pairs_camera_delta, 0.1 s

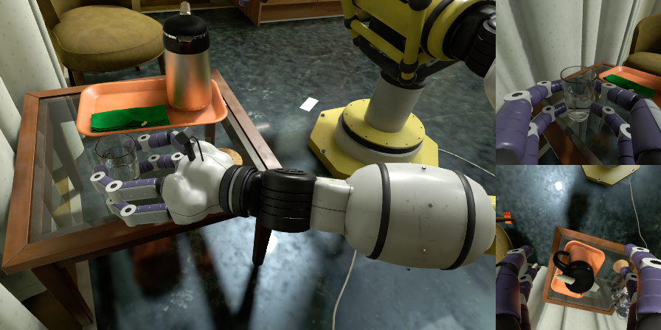R -59 -473 826, -7 71 70, 63 58 -53, 202, tips 29 -117 235, 29 116 235, -29 116 235, -29 -116 235. L -243 10 635, -90 -13 41, 39 -62 68, 57, tips 29 41 234, 29 -41 234, -29 -38 234, -29 39 234. Camera 960, 7 -71 -70

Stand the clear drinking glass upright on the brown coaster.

R: position x=+0 y=+0 z=+0 | L: position x=+1 y=-7 z=-6 grip=-15 thumb thumb_x=+0 thumb_y=-30 thumb_z=-10 index index_x=+0 index_y=+46 index_z=-18 middle middle_x=+0 middle_y=+43 middle_z=-17 ring ring_x=+0 ring_y=-43 ring_z=-17
